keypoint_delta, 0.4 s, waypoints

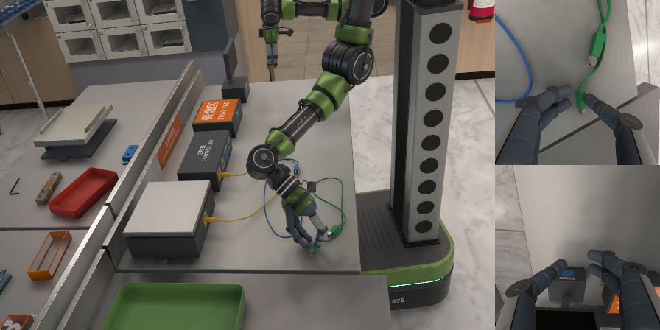R -8 713 1734, -8 100 -1, 2 0 -100, 29, tips 0 -24 145, 12 23 146, -12 23 146. L 41 843 876, 19 97 -15, 77 -25 -59, 16, tips 0 17 146, 12 -16 147, -12 -16 147. Base. Camera 866, -8 56 82, 99 14 0

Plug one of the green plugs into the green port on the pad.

R501500501499500499498500499t500500500i500500501m500500501 L507503496495501503502498498t500499499i500500499m500501499 B500500500
